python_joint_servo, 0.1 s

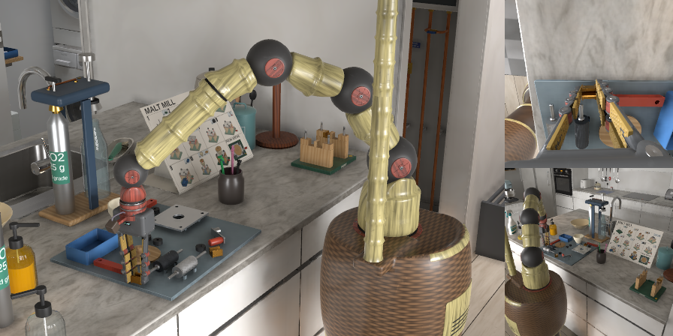R joints -50 31 28 73 0 49 131, 460 514 36, 0 -1 -100, 99 16 0, 28. Torso joints 254. Base. Camera -794 1714 990, 56 -75 -36, -80 -60 0
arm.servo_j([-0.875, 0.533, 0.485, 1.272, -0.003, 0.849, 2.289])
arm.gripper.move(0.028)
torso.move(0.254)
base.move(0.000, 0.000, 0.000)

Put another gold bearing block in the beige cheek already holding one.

arm.servo_j([-0.875, 0.515, 0.476, 1.276, -0.003, 0.871, 2.289])
arm.gripper.move(0.020)
